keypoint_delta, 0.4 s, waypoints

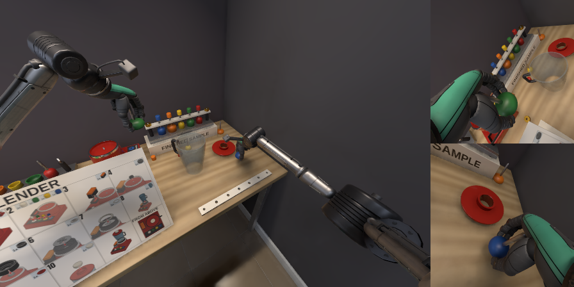R 127 509 539, -2 100 0, 0 0 100, 38, tips 15 19 124, 24 73 126, 6 72 125, -9 41 57, -21 40 52. L -251 231 393, 0 100 1, 0 1 -100, 43, tips 16 -15 125, 24 -73 125, 6 -73 125, -10 -43 56, -22 -41 51. Base. Head 0 36. Camera 576, 0 63 78, 100 0 0

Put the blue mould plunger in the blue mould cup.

R510477491500499516500499486t502512498i499492499m500495499r499500499l500500500 L500500500500499514500500485t501488498i499506499m500506498r500500500l500500500 B500500500 E499499
